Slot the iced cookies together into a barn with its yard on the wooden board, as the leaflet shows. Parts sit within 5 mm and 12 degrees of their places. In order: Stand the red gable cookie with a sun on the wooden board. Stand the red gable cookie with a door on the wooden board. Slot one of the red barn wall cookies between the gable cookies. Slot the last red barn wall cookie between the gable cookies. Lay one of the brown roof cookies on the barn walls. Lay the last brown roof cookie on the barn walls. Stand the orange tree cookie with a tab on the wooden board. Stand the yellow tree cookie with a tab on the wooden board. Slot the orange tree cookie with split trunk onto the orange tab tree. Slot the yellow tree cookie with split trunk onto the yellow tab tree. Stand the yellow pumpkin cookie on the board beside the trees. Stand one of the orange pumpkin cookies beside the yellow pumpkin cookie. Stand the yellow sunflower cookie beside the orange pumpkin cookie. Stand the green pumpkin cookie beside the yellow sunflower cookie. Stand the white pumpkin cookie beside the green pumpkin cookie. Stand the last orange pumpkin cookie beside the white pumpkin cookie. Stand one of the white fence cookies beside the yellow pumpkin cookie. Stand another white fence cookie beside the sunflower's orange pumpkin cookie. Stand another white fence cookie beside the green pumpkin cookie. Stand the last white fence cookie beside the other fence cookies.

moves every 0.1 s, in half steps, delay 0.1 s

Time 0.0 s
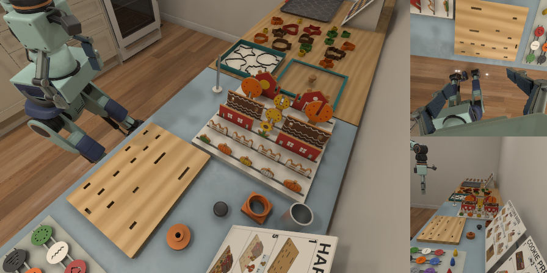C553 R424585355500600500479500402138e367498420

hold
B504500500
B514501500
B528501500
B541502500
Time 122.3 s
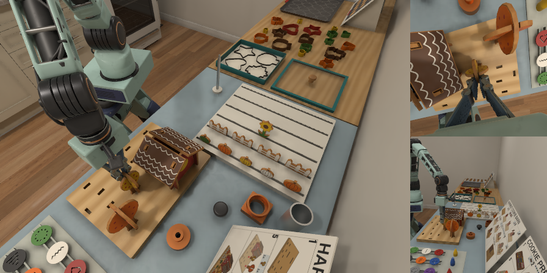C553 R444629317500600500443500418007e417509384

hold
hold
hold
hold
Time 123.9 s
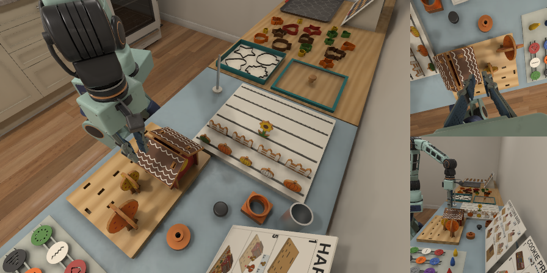C553 R462604321500600500443500418022e422505393

R608508523
R607510522
R607510522
R605508523
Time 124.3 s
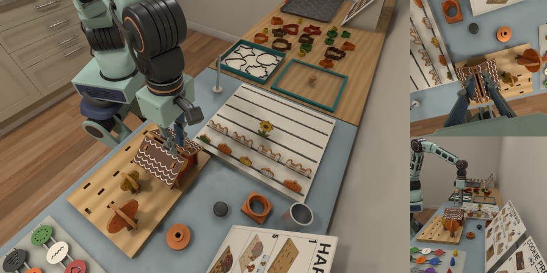C553 R485605326499600501443500418022e430508388

R605510523
R599512520
R593516518
R586522518
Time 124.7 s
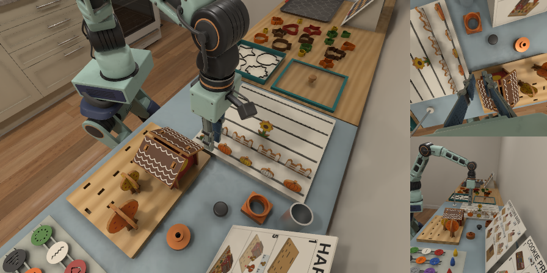C553 R505607330499600501443500418022e442514383

R580530517501500497500
R567538513
R554544512e533532485
R541548510e526528484
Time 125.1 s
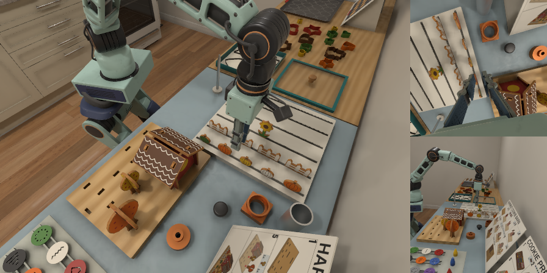C553 R525614334499600501443501418022e453522380

R530550507
R521548504
R512544500
R505534501
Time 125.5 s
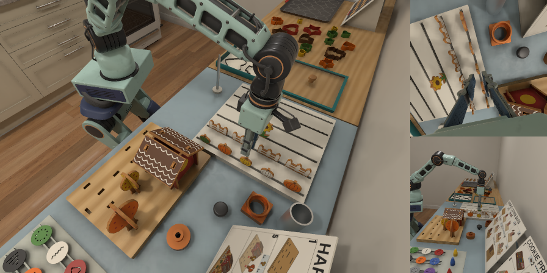C553 R532624336500600501443501418022e459528377

R503526501
R500514500
hold
R500500500
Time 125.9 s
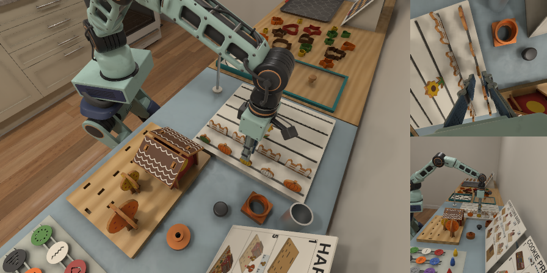C553 R533630336500600501443501418022e460530376

R500500500
hold
hold
R500510500
R501522502498500501500
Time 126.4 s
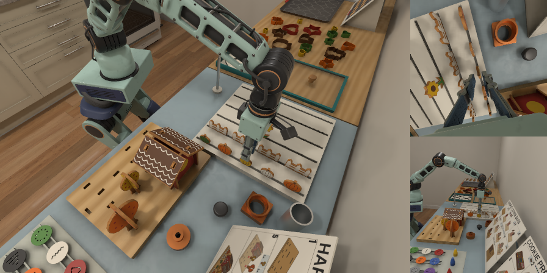C553 R533630336500600501443501418022e460530376

R501536502
R500544500
R499540498
R500528500
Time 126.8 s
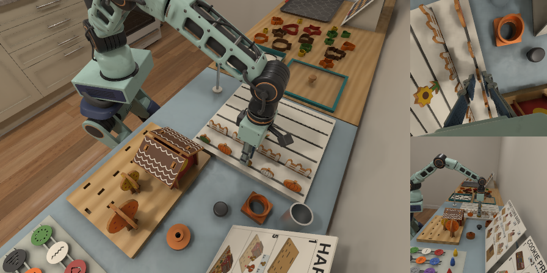C553 R533638336499600500443500418022e462533375

R501512502
hold
R500500500
R500500500500500500485
hold
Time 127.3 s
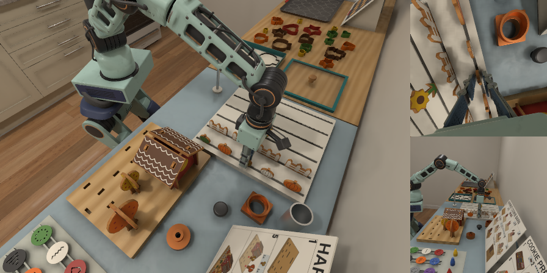C553 R533641336500600500443500418022e463534374

hold
hold
hold
hold
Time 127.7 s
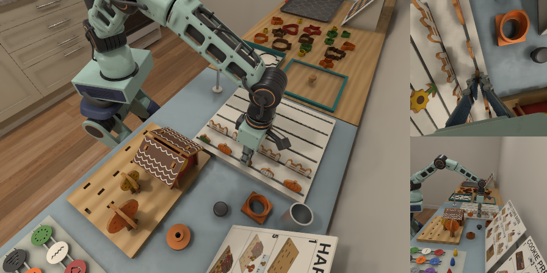C553 R533641336500600500443500418007e463534374

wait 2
R500484500
R499464498
R496438498500502500500
R489420497500504500500
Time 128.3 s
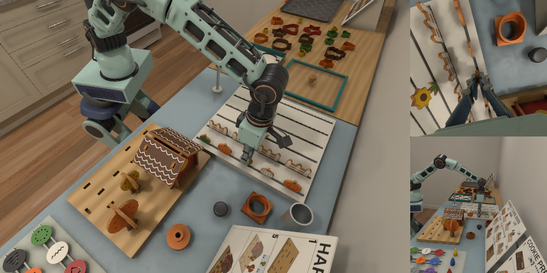C553 R533637336500600500443500418007e462532375

R474406492500510500500
R457406487500518500500e457460514
R438418479500528500500
R424436476502534499500
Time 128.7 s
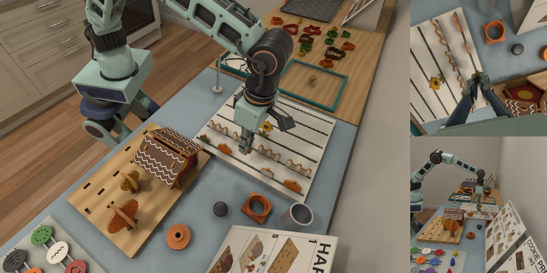C553 R529621335500600500439500421007e455524379

R418454473503538501500
R414468470501540502500
R415482472501538502500
R415488472500538500500
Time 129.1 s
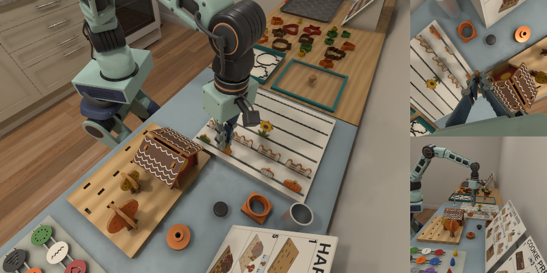C553 R510607328500600500418500443007e444516383

R415492472500538500500
R415492472501538502500
R415492472501538502500
R416492474500538500500
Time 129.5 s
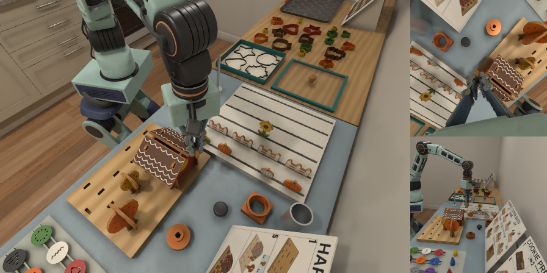C553 R492605322501600500405501468007e436511387

R418490473500538500500
R414490470501538502500
R415494472501538502500
R418494473500538500500
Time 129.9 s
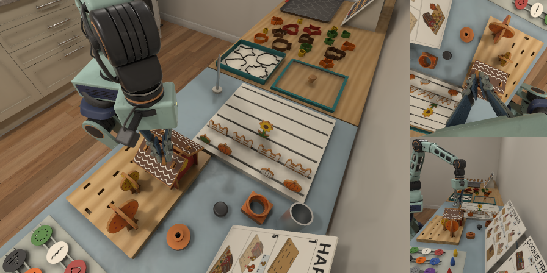C553 R476603317501600500400501493007e430508389

R419494474500536500500
R422498475500534500500e475498497
R426506475500534500500
R427516476500532500500
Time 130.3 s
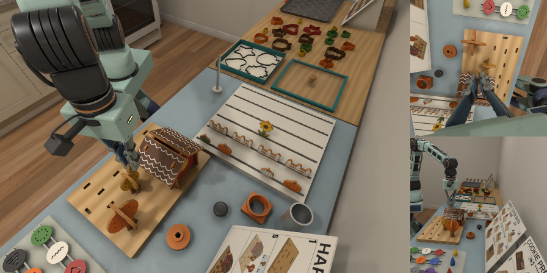C553 R458602311501600500402501521007e425507389

R434530477501530502500
R441540480501528502500
R449550482498524501500
R461554486498518501500
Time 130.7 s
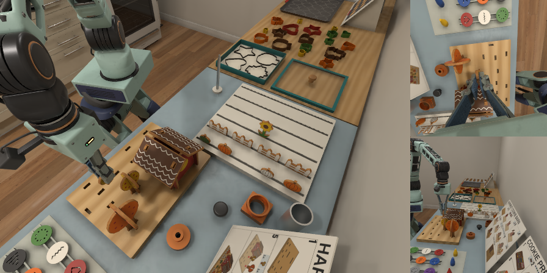C553 R441608305501600501411500546007e422509386

R473558491500512500500
R480560494500508500500
R485556495498506501500
R491552496498504501500
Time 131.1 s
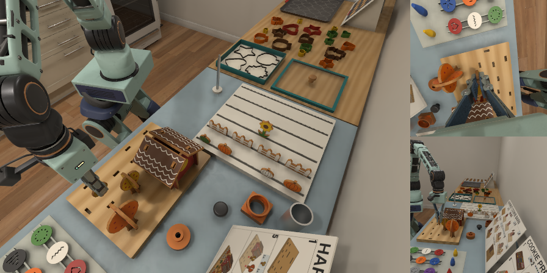C553 R434621303501600501416501555007e421512381

R495546499
R497538499500502500500
R498532501
R499530498
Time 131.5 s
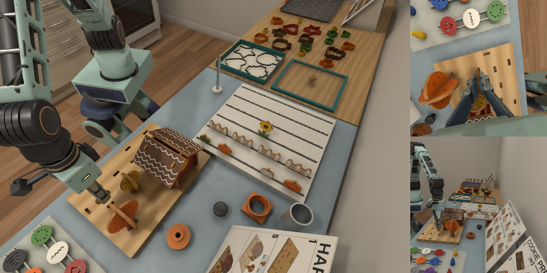C553 R433631303501600500418500557007e421514377

R499522498
R500514500
R500506500
hold
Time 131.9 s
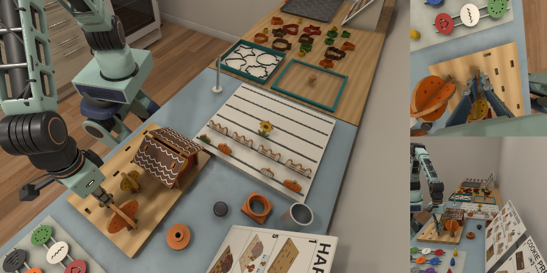C553 R433635303501600500418500557007e422516375

hold
hold
R500500500499500498500
hold
hold
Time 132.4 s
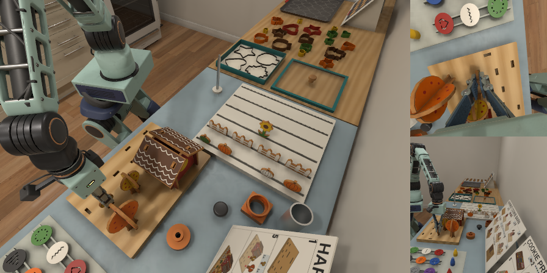C553 R433636303501600500418501557007e422516375

hold
R501502502
R499506503
R498510501e494504494
R499512498e493506492
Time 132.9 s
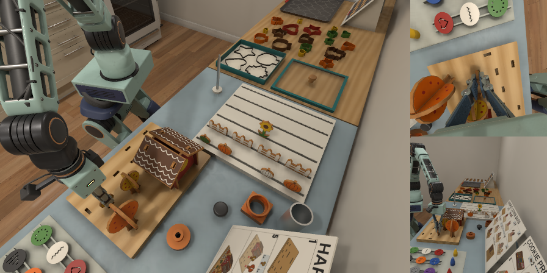C553 R433636303501600500418501557007e422516375

R500512500
R501510502
R500510500
R499510498
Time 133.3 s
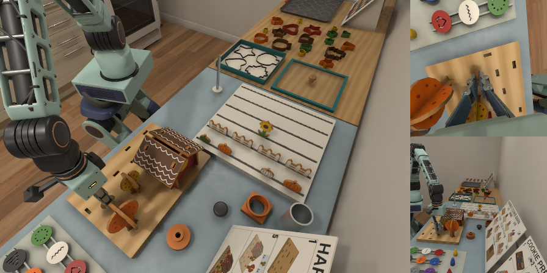C553 R433639303501600500418501557007e421517374

R500508500
hold
R500500500500500500505
hold
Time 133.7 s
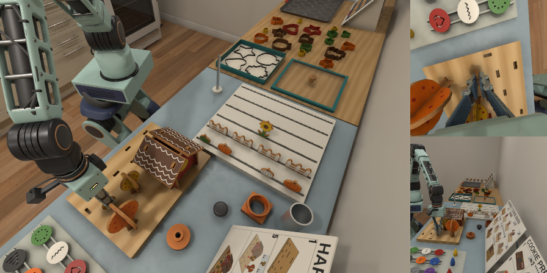C553 R433641303501600500418501557007e421517373

hold
hold
hold
hold
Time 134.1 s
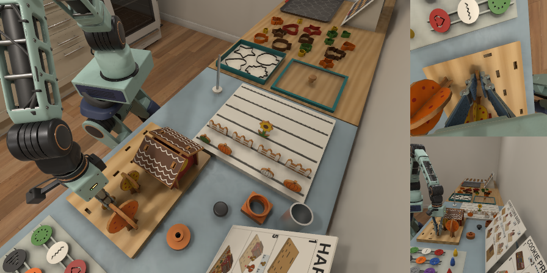C553 R433641303501600500418501557012e421518373

R500486500500500500510
R500466500
R500440500
R504420502
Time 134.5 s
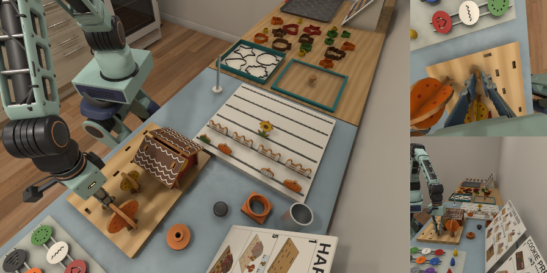C553 R433638303501600500418501557018e421516374

R515404502498494501500
R531402505497488499500
R554414507496482500500
R573434509493474500500
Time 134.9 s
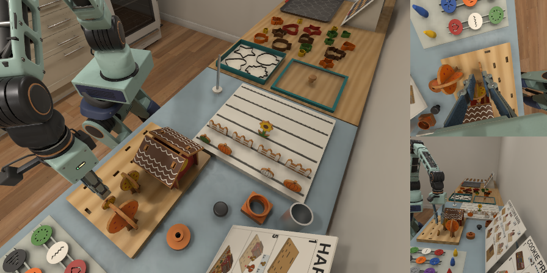C553 R436618303502600498415502553022e421510383

R590460513492468498500
R596482512492466498500
R596500512490466499500e515498505
R599510513489464497500
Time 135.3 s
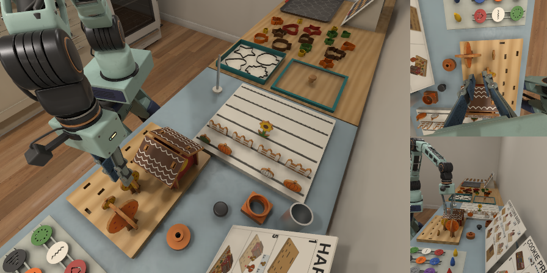C553 R454608306503600492406506533022e425507389

R599514513489464497500
R601516511489464497500
R602516513489464497500
R599516513489466497500
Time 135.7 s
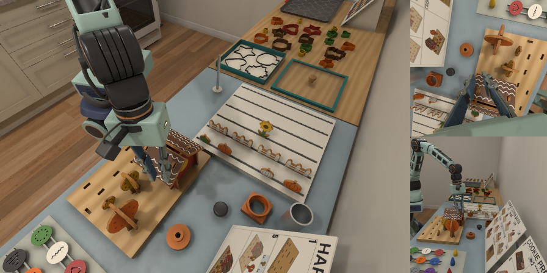C553 R476611308507599486401508506022e430508389

R599516513489466497500
R598516511489464497500
R601516511489464497500
R599516513489466497500
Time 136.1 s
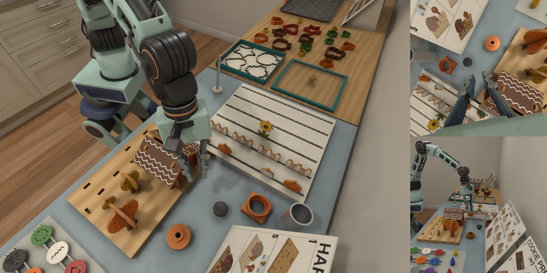C553 R497614311513597481403509479022e436511387

R600516514489464497500e530522480
R599514513489464497500
R596514512489466497500
R596516512489466497500
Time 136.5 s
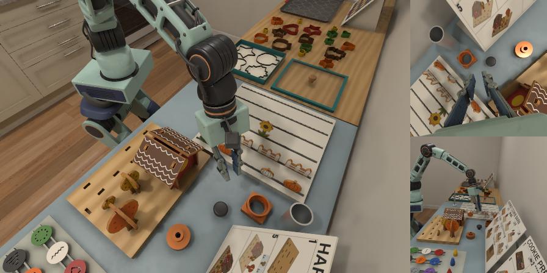C553 R516617314519596478410508456022e444516383

R594516513491466496500
R589516512491468496500
R581518510492472498500
R578518509492474498500
